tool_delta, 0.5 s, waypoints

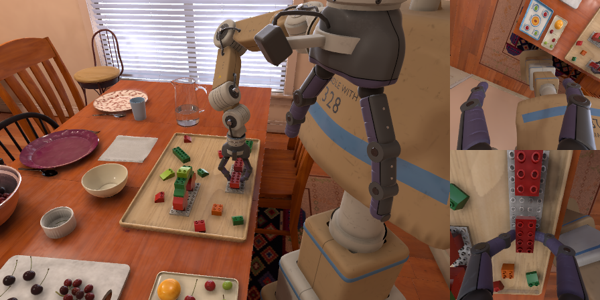R 29 647 812, 0 100 0, 99 0 -17, 24, tips 0 -20 145, 0 21 145. L 108 182 259, 0 100 0, -34 0 94, 126, tips 0 75 146, 0 -74 147. Base. Camera 695, -1 55 84, 100 1 0

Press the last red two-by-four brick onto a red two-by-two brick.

R500500500500500500507t500495500i500504501 L501502500 B500500500
